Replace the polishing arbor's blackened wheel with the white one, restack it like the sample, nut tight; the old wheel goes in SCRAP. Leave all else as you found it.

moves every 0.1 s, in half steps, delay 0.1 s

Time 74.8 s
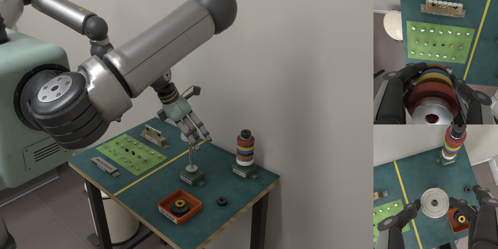C529 R497644496534593516552496415050t500463644i523577645m500532646r477577645e513537439 L429643533500600500574500433051t500533645i523474646m500464647r477473646e366537551

R502524499
R500526497
R500528497
R500530497
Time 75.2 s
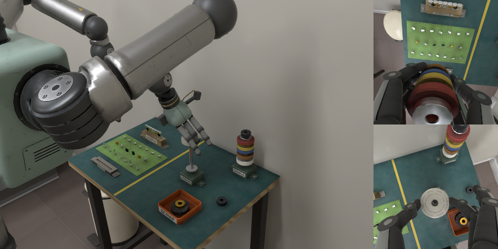C529 R497650496534593516552496415050t500463644i523577645m500532646r477577645e513541441 L429643533500600500574500433051t500533645i523474646m500464647r477473646e366537551

R499538498 Lt500471491
R497550497
R499560498
R499562498
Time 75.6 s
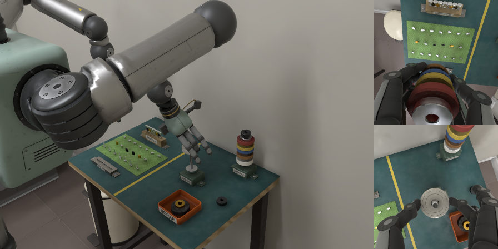C529 R497659496534593516552496415050t500463644i523577645m500532646r477577645e513549444 L429643533500600500574500433051t500533645i523474646m500464647r477473646e366537551

R499562498
R499556498
R499540498
R497524497
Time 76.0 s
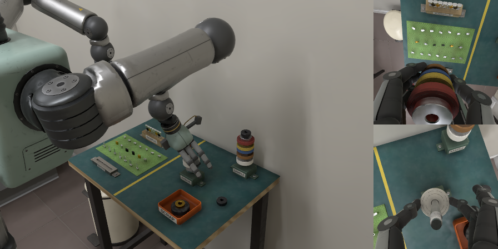C529 R497673496534593516552496415050t500464644i523577645m500532646r477577645e513557447 L429643533500600500574500433051t500533645i523474646m500464647r477473646e366537551

R497510497
hold
hold
R499500498t500526493m500462486
Rt500521497i500504498m500467491r500504498
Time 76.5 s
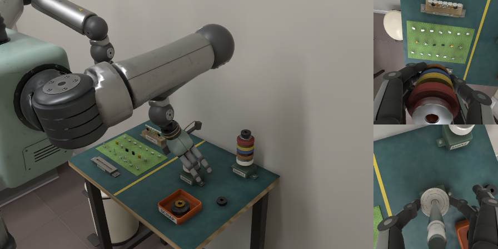C529 R497675496534593516552496415050t500464644i523577645m500532646r477577645e513558447 L429643533500600500574500433051t500533645i523474646m500464647r477473646e366537551

Rt500500505i500511495m500491503r500512494
Rt500476505i500519490m500518504r500519490
R500500497t500462500m500538500r500517489
Rt500464497i500513491m500538497r500513491
